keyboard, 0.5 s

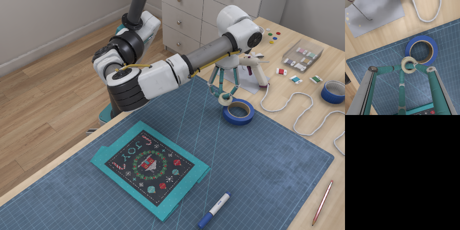R 175 737 758, 0 100 0, -5 0 -100, 8, tips 0 -9 199, 11 8 200, -8 3 198. Base. Camera 806, 0 75 67, 100 0 0

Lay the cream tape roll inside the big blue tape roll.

> x8 B 20 4 0.9
